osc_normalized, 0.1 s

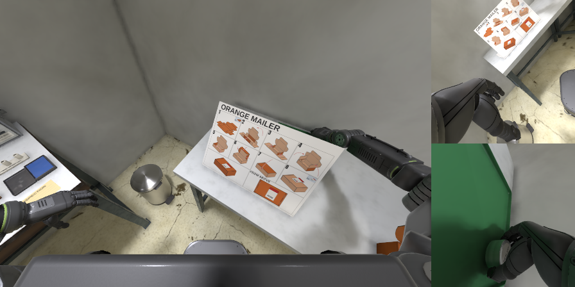R 599 -528 873, 23 -44 -87, 88 47 0, 54, tips 13 6 105, 17 72 106, 3 73 106, -10 72 102, -23 77 91. L 227 396 988, 0 0 -100, -74 67 0, 66, tips 12 0 105, 18 -79 105, 3 -78 105, -11 -79 102, -23 -80 90. Base. Head 0 52. Camera 127 0 1446, 62 0 -78, 0 -100 0

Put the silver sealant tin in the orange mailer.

[0.000, 0.000, 0.000, 0.000, 0.000, 0.000, -0.16, 0.000, 0.028, 0.000, 0.000, -0.007, 0.000, 0.000, 0.008, -0.006, 0.000, -0.010, 0.000, 0.000, -0.017, -0.001, 0.000, 0.000, 0.000, 0.000, 0.000, 0.000, -0.64, 0.000, 0.000, 0.000, 0.000, 0.000, 0.000, 0.000, 0.000, 0.000, 0.000, 0.000, 0.000, 0.000, 0.000, 0.000, 0.000, 0.000, 0.000, 0.000, 0.000]
